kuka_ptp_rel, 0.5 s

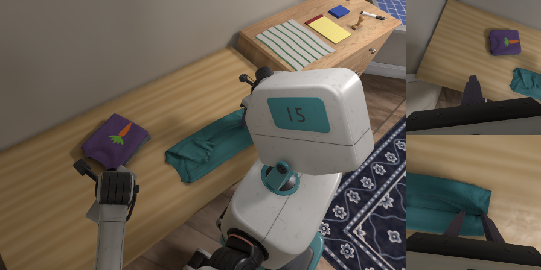R joints 116 93 -111 133 -88 95 -124, 296 -374 27, 0 -1 -100, -27 -96 0, 50. L joints 134 68 -94 116 -70 99 -119, 400 290 251, 33 -9 -94, 15 -98 15, 0. Torso joints 201. Base. Camera 85 451 1027, 26 -52 -81, -81 -57 10

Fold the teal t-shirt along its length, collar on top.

R: PTP_REL {A1 -0.42, A2 0.03, A3 -0.28, A4 0.01, A5 -0.48, A6 -0.51, A7 -0.05}
L: GRIP(0.3)
